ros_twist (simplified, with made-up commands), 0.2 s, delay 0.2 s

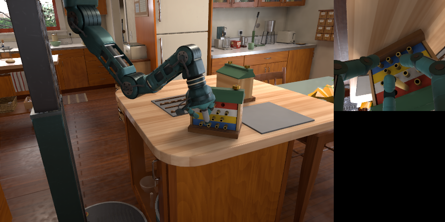R 418 -372 1035, 37 37 -85, 16 88 45, 32, tips 0 -25 152, 23 13 153, -18 10 151. Base. Camera 2 -1070 1377, 34 87 -37, 93 -37 -3

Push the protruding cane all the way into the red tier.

twist: {linear: {x: 0.108, y: 0.108, z: 0.003}, angular: {x: 0.00, y: 0.00, z: 0.00}}
gripper: {position: 0.037}
thumb: {thumb_x: 0.000, thumb_y: 0.000, thumb_z: 0.000}
index: {index_x: 0.000, index_y: 0.000, index_z: 0.000}
middle: {middle_x: -0.014, middle_y: 0.010, middle_z: 0.005}
cmd_vel: {linear: {x: 0.000, y: 0.000}, angular: {z: 0.00}}
